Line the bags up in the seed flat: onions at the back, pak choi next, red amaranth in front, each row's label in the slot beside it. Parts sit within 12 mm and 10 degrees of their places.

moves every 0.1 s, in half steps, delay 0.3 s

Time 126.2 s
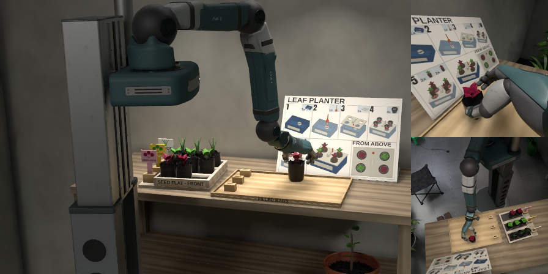C514 R573644743499572569600500501055t515512624i521582625m504581625e530524691

R500502500t500502500i500499500m501500500
Rt500507500i500497500m500500499
Ri500496500
Rt500508500m500498500
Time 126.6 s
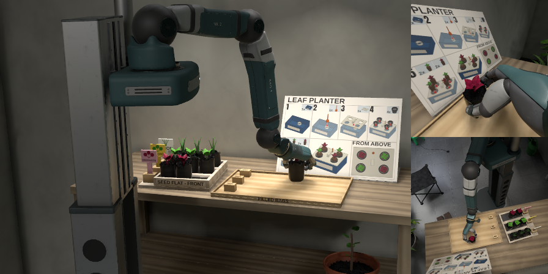C514 R573648745499572569600500501050t515513624i521579625m504577625e530527691

Rt500507499i500495499m500497500
R501498498
R498488499
R492476499
R471468498500496500500
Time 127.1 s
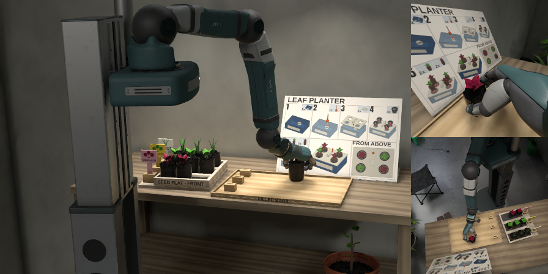C514 R573648745499572569600500501047t516515625i521578625m504577625e530527691

R444466497500492500500
R420466497500490500500
R406470496500486500500
R397474497500484500500t500506500i499495500m500497500
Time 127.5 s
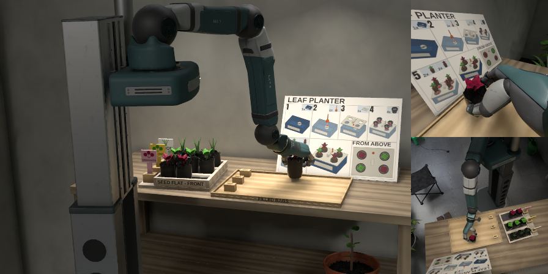C514 R569643744498572569600500503046t515516624i521577625m504577625e528520693

R393476496500484500500
R391480497500482500500
R391482497502482501500
R391484497502480501500
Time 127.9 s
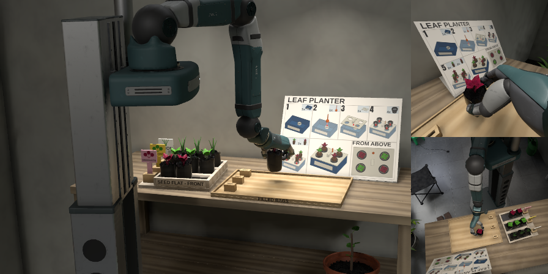C514 R549637743491572568599500513046t515516624i521577625m504576625e521512698

R393484498500480500500
R391486497499478502500
R391490497499478502500
R394496499500478500500
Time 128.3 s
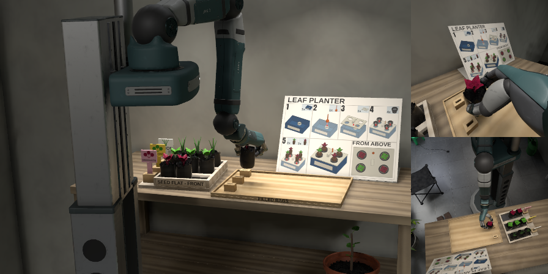C514 R526633742482572567596500527045t515516625i521576625m504576625e511509705

R403500499502478501500
R422508498502482501500
R444516497500486500500
R468518499
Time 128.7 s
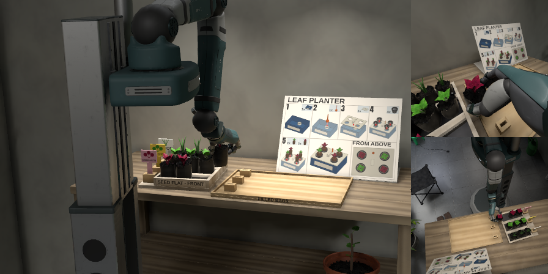C514 R503631741471572563591500542045t515516625i521576625m504576625e499509711

R485514501
R494508500499500502500t501508499m500497500
hold
R500500500500500500500
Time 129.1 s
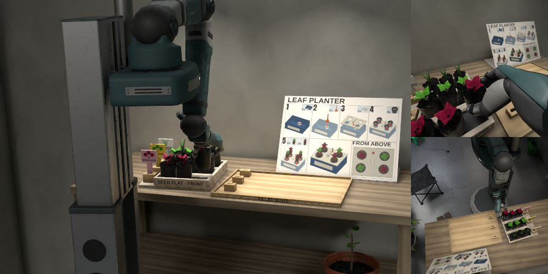C514 R493634741466572560587500549045t515516625i521576625m504576625e494513713

R500498500
hold
hold
R494516500500498500500
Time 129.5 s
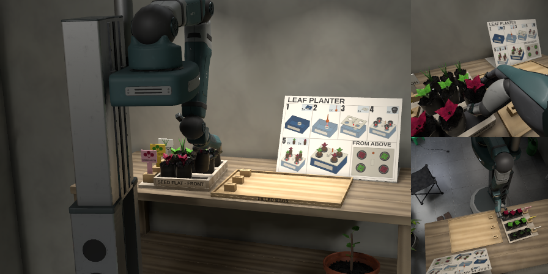C514 R493635741465572560587500550044t515517625i521576625m504575626e494514713

R489534502
R491544501500498500500
R497544501i501495500m500497499
R500534500
R501524498
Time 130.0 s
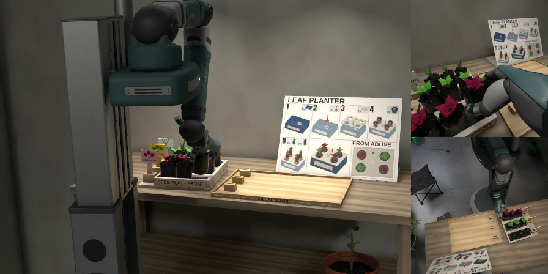C514 R491640741465572560586500551044t515517625i521576625m504575626e492520714

R501512498
hold
hold
R500502500t500505499i500497499m500498499
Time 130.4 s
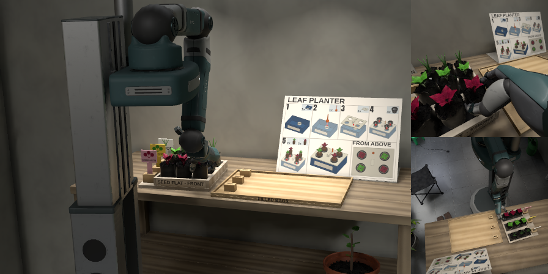C514 R491647741464572560586500551043t515517625i522575626m504575626e492526714

Rt500502500i500499500m500499500
Rt500499500i500501500m500501500
R501498498t500497500i500504500m500504500
R501496498t500495500i500505500m500506500
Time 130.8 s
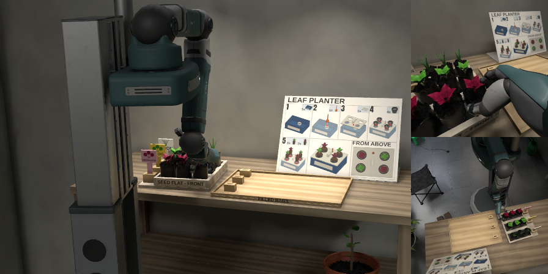C514 R491647741464572560586500551044t515516625i522576626m504575625e492526714

R501492498t500487500i500514500m500513500
R501476496t500491500i500511500m500510500
R505458491500502500500i500506500
R510438489500504500500
R514424490500504500500
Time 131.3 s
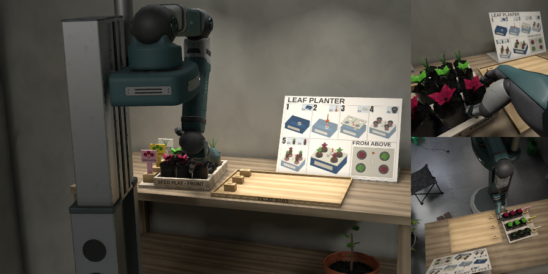C514 R491646741465572560586500551063t515508625i522586626m504585626e493523714

R520414497500506500500
R524416504500506500500t500501500
R522434510500504500500
R519452513500504500500
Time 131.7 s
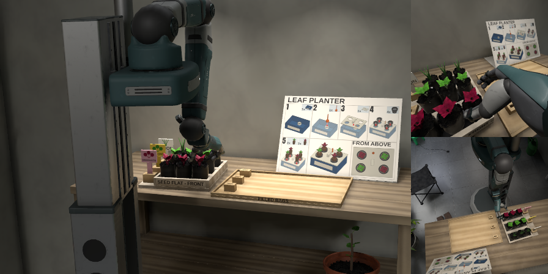C514 R494631739466572560588500548069t515505625i522589626m504588625e495508712

R514470514
R509482510
hold
hold
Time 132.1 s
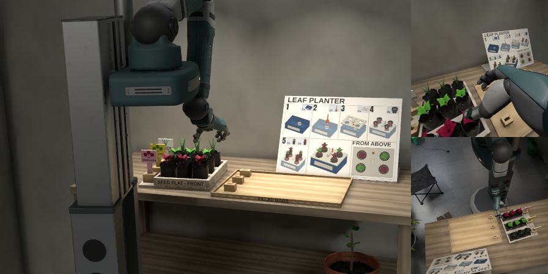C514 R498618741468572562589500545068t515505625i522588626m504588625e496495708

R500500500
hold
hold
hold
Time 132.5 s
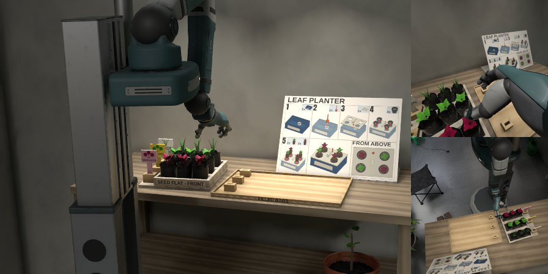C514 R499617742469572562589500545068t515505625i522588626m504588625e496494708

hold
hold
hold
hold
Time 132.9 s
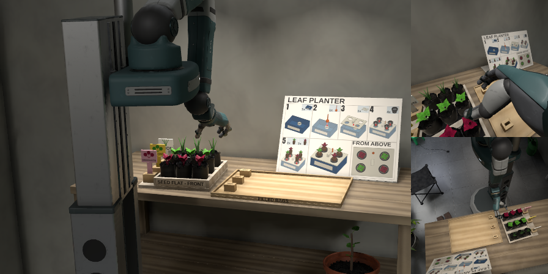C514 R499617742469572562589500545068t515505625i522588626m504588625e496494708

hold
hold
hold
hold
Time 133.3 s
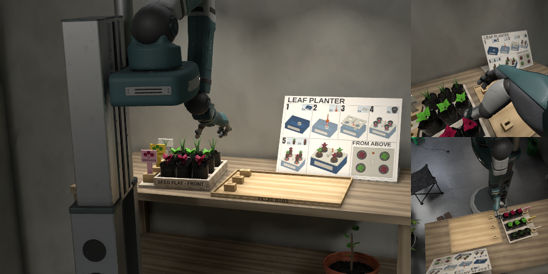C514 R499617742469572562589500545068t515505625i522588626m504588625e496494708

done
